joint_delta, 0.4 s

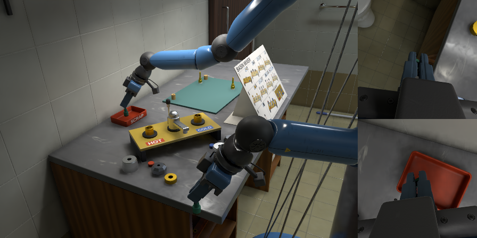R joints 21 35 49 15 -53 -27, 722 -415 88, 56 0 -83, 0 -100 0, 7. L joints 3 -22 124 11 -69 -19, 417 196 111, 55 -14 -82, -25 -97 0, 7. Torso joints 750. Base. Camera 408 758 601, 6 -89 -45, -100 -4 -5

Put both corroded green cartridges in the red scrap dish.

R501518418515562477493 L500500500500500500493 B500500500
